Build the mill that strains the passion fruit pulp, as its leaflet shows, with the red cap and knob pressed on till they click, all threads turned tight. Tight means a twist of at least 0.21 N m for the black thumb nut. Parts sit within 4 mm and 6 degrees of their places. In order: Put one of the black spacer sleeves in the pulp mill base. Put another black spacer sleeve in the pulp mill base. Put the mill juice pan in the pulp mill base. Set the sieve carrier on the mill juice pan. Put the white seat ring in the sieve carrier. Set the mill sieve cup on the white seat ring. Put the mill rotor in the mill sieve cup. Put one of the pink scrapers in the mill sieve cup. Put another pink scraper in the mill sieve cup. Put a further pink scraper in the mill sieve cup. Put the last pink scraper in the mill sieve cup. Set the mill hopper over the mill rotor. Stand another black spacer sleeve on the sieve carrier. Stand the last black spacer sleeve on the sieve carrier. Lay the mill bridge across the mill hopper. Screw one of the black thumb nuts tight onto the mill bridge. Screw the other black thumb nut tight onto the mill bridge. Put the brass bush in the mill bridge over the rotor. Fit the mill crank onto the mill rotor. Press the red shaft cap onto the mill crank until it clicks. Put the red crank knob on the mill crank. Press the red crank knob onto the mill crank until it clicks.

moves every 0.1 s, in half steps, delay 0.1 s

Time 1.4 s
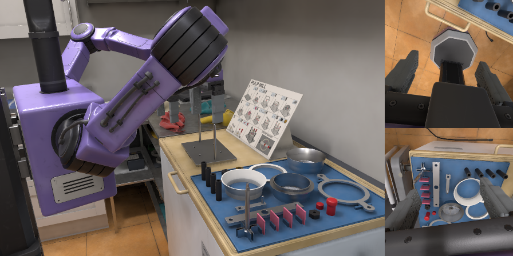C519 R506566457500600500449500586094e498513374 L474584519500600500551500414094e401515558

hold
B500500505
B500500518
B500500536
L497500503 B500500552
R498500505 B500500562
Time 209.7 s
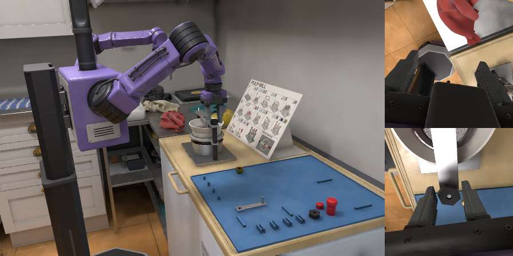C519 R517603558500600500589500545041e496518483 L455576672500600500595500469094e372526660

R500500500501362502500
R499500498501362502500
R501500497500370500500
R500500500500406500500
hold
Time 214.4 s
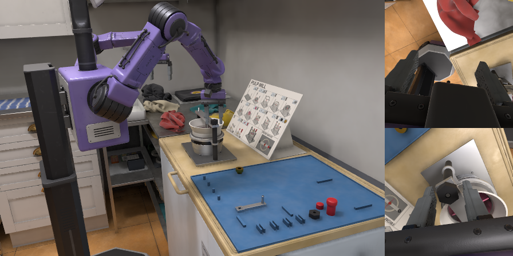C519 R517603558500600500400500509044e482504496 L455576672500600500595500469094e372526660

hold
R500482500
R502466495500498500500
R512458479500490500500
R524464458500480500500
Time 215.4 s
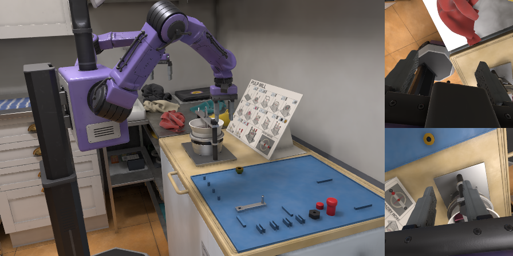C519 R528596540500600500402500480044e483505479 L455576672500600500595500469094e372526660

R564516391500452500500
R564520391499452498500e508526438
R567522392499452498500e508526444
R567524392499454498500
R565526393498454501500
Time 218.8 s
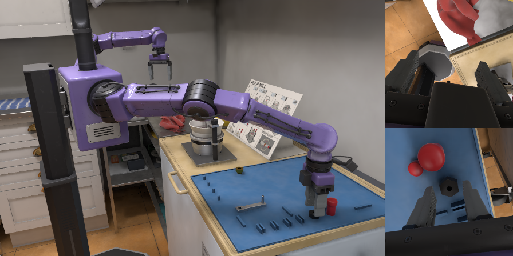C519 R582639453500600500511500401044e504554459 L455576672500600500595500469094e372526660

R501526502501500497500
hold
hold
hold
hold
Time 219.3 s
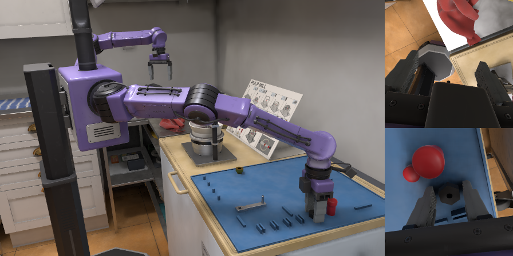C519 R582643453501600500511500401044e504557459 L455576672500600500595500469094e372526660

hold
R500500500500500500460
R500498500500500500460
R500500500500500500471
hold
R500500500
hold
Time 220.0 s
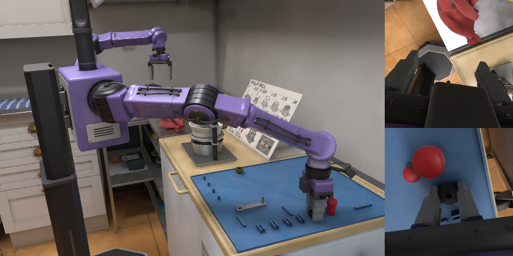C519 R583643453501600500511500401029e504557459 L455576672500600500595500469094e372526660

hold
R499478503500494500500
R494454508500486500500
R488424525500474500500e483432481
R475406545501466502500
R465400569501458502500
R455406585501454502500
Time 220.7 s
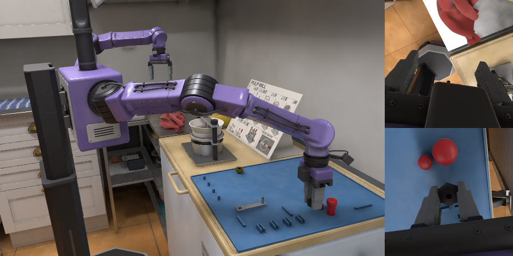C519 R581633457501600500522500403029e502548456 L455576672500600500595500469094e372526660

R449416598499454503500
R447426605499454503500
R445432610499452503500
R444438613501452502500
R440444616501452502500e482450515
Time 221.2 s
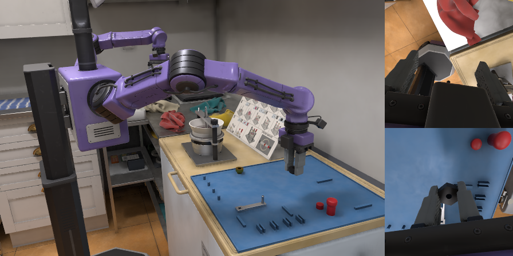C519 R571616476501600500553500415029e495533453 L455576672500600500595500469094e372526660

R441448618501452502500e486454522
R439452618501452502500e488456527
R440456620500454500500
R440458620500454500500
R440460620501454502500
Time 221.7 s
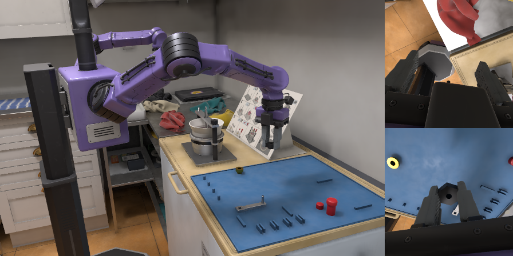C519 R559605500501600500579500438029e492524457 L455576672500600500595500469094e372526660

R440462620501452502500
R441466622501452502500
R441468622503452501500
R439470623503454501500
R439472623502454499500e502478567
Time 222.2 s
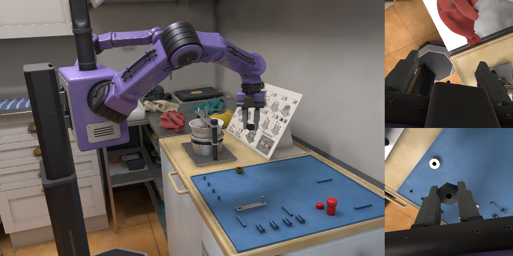C519 R545597528500600500596500471029e492517469 L455576672500600500595500469094e372526660

R439474623500454500500
R439476623500452500500
R439478623501454502500
R439480623503454501500
R439482623503454501500
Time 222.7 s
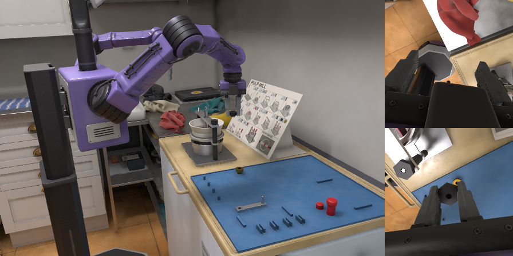C519 R534592551500600499600500502029e493514482 L455576672500600500595500469094e372526660

R439484625502452499500
R439486625502452499500e491502596
R439490625502452499500
R439494625502454499500
R439500625502454499500
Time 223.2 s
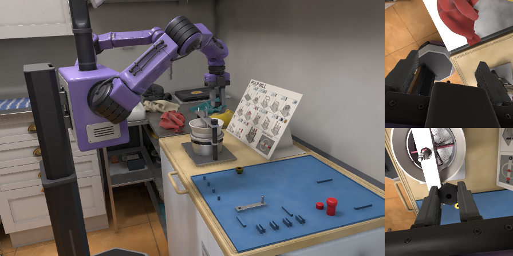C519 R521589577500600500594500535029e492514501 L455576672500600500595500469094e372526660

R441508622500454500500
R444518614500456500500
R450528602502460499500
R465536576502468499500
R478536548502476499500
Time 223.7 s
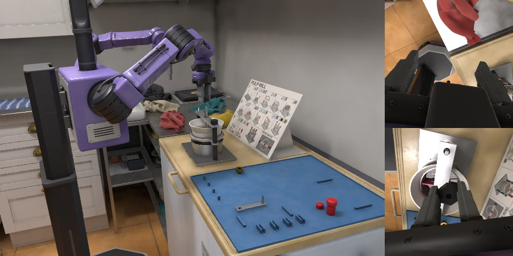C519 R508591602500600499577501563029e487521522 L455576672500600500595500469094e372526660

R491526522502486499500
hold
R501504502
hold
hold
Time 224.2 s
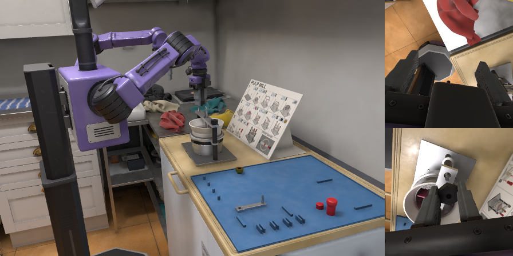C519 R505596608500600500570500572029e487526527 L455576672500600500595500469094e372526660

R493506509
R484510516
R482514517
R487516511
R493520504
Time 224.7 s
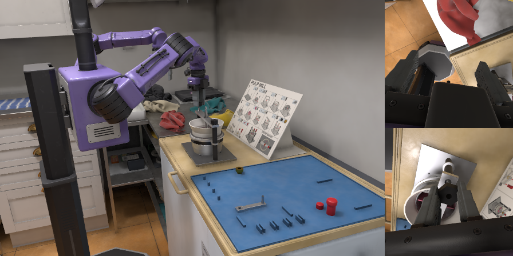C519 R503598610500600500570500571029e486527529 L455576672500600500595500469094e372526660

R498522501501500502500
R500522500e501506504
R500522500
R500514500
hold
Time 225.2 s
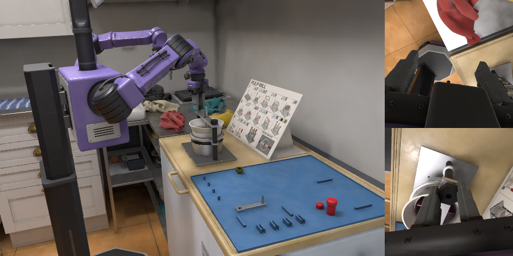C519 R503602610499600500570501571029e486528530 L455576672500600500595500469094e372526660

hold
hold
R501504502500546500500
R501504502500594500500
R501506502500630500500
R500506500500642500500e487488505
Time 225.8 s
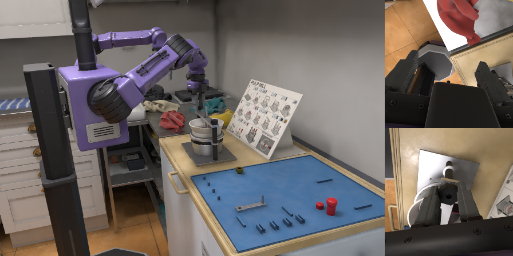C519 R503602610499600500583500556029e486528530 L455576672500600500595500469094e372526660

R500504500500644500500
R500504500500646500500
R500504500500646500500
R500504500500646500500e482488510
R500504500498646501500
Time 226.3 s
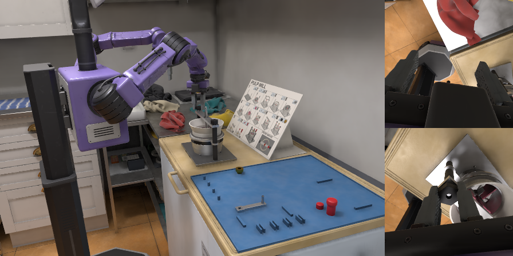C519 R503602610500600501591500458029e483526531 L455576672500600500595500469094e372526660

R498504501499646503500
R498504501501646502500
R498504501501646502500
R498504501501646502500e494498508
R499504503501646502500e501504502
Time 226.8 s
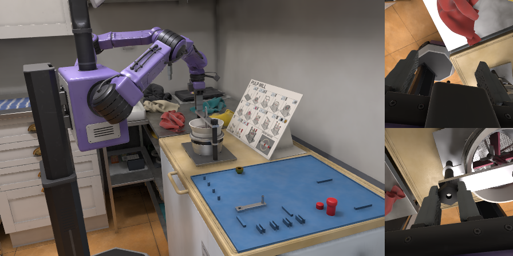C519 R503602610500600501508501400029e480523533 L455576672500600500595500469094e372526660

R499506503501646502500
R499506503501646502500e506506500
R499506503501646502500
R499506503501646502500e508506497
R499504503501646502500
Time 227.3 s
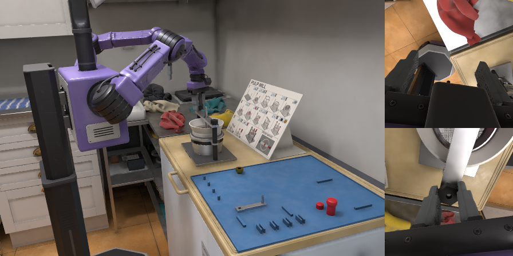C519 R503602610501600500418500443029e479523533 L455576672500600500595500469094e372526660

R499504503501640502500
R499504503501600502500
hold
R501504502501520502500
hold
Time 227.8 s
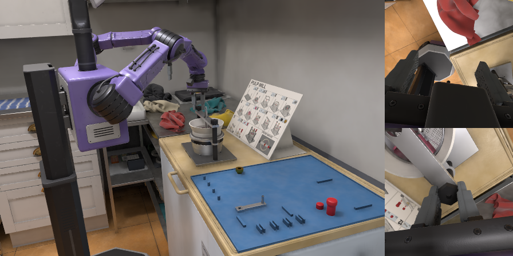C519 R503602610500600500403500522029e478523534 L455576672500600500595500469094e372526660

hold
hold
R499504503501496502512
R499504503501486502500
R501504502503448501500
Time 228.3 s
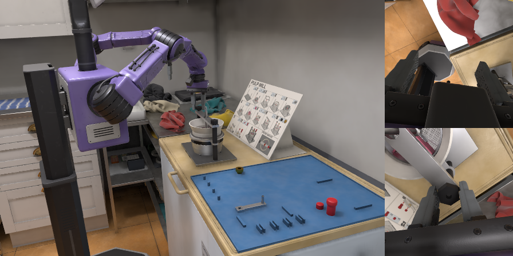C519 R503602610500600500403500524041e478523534 L455576672500600500595500469094e372526660

R500500500502410499500
R499498498502378499500
R499498498500366500500
R500500500500362500500
R501500502500362500500
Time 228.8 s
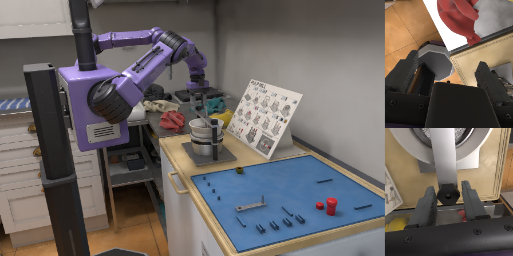C519 R503602610500600500416500446041e482525532 L455576672500600500595500469094e372526660

R501500502500362500500e511508494
R500500500502362499500
R502498499502362499500
R499500498502362499500
R500500500500362500500
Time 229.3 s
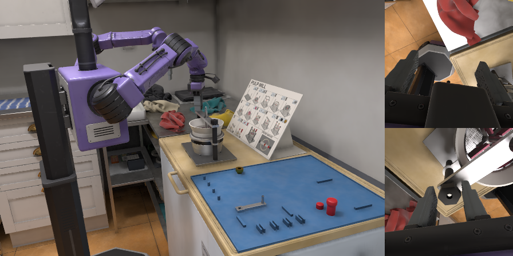C519 R503602610500600501500501400041e485527530 L455576672500600500595500469094e372526660

R500500500499362498500
R500500500500362500500
R500498500502362499500e507504496
R499498498502362499500
R500500500502362499500
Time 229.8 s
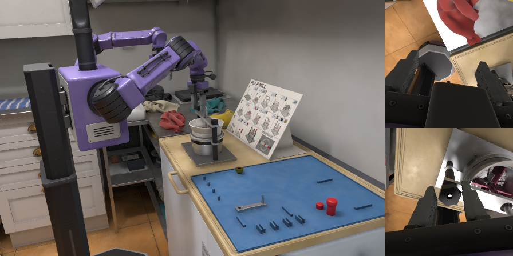C519 R503602610500600501584501446041e487529529 L455576672500600500595500469094e372526660

R500500500500362500500
R500500500500362500500
R502500499500362500500
R500498500500362500500
R499500498500362500500
